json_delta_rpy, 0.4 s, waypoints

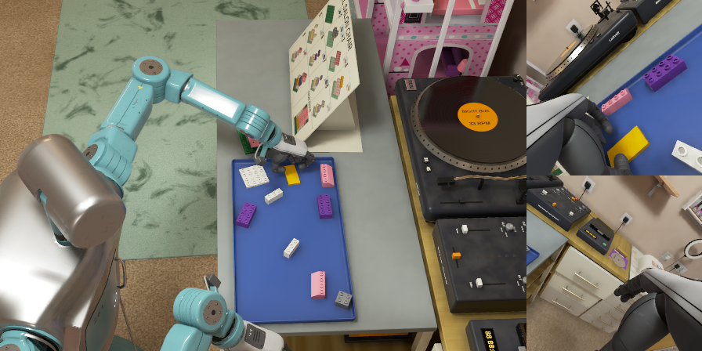R 533 -131 249, 0 0 -100, 100 0 0, 96, tips 15 -12 123, 21 106 124, 4 106 125. L 497 519 25, 0 0 -100, -92 -40 0, 21, tips 17 -22 107, 17 -72 107, 6 -44 74. Base. Camera 614 -685 1500, -10 62 -78, 98 18 2

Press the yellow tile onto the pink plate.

{"left": {"position": {"x": -0.5, "y": -0.3, "z": -20.6}, "rotation": {"roll": 0.0, "pitch": 0.0, "yaw": -0.1}, "thumb": {"thumb_x": 0.3, "thumb_y": 0.2, "thumb_z": -0.3}, "index": {"index_x": 0.0, "index_y": -0.2, "index_z": 0.1}, "middle": {"middle_x": -0.1, "middle_y": 0.0, "middle_z": 0.4}}, "base": {"forward": 0.0, "left": -0.1, "turn_left": 0.0}}
